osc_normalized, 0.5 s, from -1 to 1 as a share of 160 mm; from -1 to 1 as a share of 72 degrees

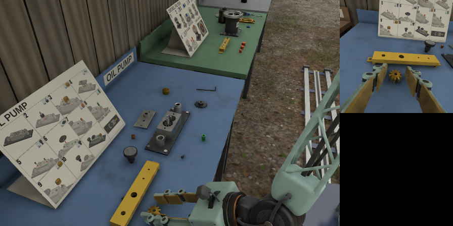R 775 640 37, 84 -12 -53, -13 -99 0, 55. Camera 581 1038 700, 28 -75 -60, -94 -35 -1

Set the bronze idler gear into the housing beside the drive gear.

[0.001, -0.001, -0.007, 0.000, 0.000, 0.000, 0.67]
